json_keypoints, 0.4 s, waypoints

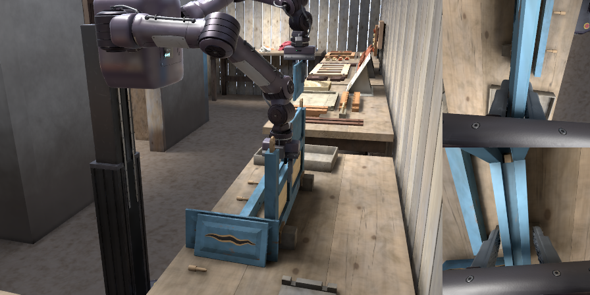R 500 -22 191, 0 1 -100, 100 0 0, 45. L 499 332 448, 0 0 -100, -100 0 0, 18. Base. Camera 725 -1276 692, -30 90 -30, 95 31 -3
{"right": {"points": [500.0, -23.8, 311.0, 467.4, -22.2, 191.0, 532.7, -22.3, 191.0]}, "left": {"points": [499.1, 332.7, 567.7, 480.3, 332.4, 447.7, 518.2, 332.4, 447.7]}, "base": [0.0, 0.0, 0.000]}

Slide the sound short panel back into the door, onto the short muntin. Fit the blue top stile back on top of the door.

{"right": {"points": [498.6, -24.0, 314.9, 463.0, -22.6, 194.9, 534.8, -22.7, 195.0]}, "left": {"points": [499.0, 332.4, 568.4, 489.2, 332.3, 448.4, 509.3, 332.3, 448.4]}}
